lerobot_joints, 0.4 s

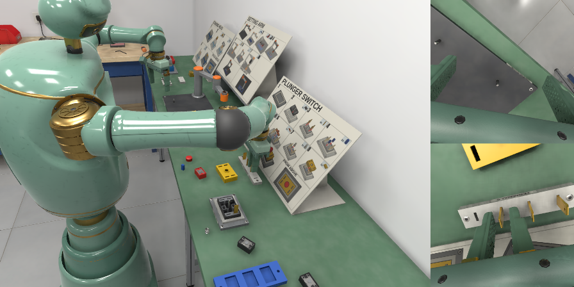R joints 105 28 -113 81 125 -85 80, 551 -169 936, 0 0 -100, 8 100 0, 19. L joints 132 87 -120 125 -123 113 -158, 358 401 1027, 1 0 -100, -38 93 0, 110. Torso joints 327. Base. Camera 130 -827 1537, 32 77 -56, 93 -36 4
{"right_j1.pos": 104.5, "right_j2.pos": 27.6, "right_j3.pos": -113.3, "right_j4.pos": 81.0, "right_j5.pos": 124.5, "right_j6.pos": -85.0, "right_j7.pos": 79.9, "right_grip.pos": 18, "left_j1.pos": 132.0, "left_j2.pos": 87.0, "left_j3.pos": -119.9, "left_j4.pos": 124.6, "left_j5.pos": -123.3, "left_j6.pos": 112.8, "left_j7.pos": -157.7, "left_grip.pos": 100, "t1.pos": 327.4, "forward.pos": 0.0, "left.pos": 0.0, "turn_left.pos": 0.0}

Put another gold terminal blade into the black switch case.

{"right_j1.pos": 104.5, "right_j2.pos": 27.7, "right_j3.pos": -113.3, "right_j4.pos": 81.1, "right_j5.pos": 124.5, "right_j6.pos": -85.0, "right_j7.pos": 80.0, "right_grip.pos": 0, "left_j1.pos": 132.0, "left_j2.pos": 86.9, "left_j3.pos": -119.9, "left_j4.pos": 124.6, "left_j5.pos": -123.2, "left_j6.pos": 112.8, "left_j7.pos": -157.7, "left_grip.pos": 100, "t1.pos": 327.4, "forward.pos": 0.0, "left.pos": 0.0, "turn_left.pos": 0.0}
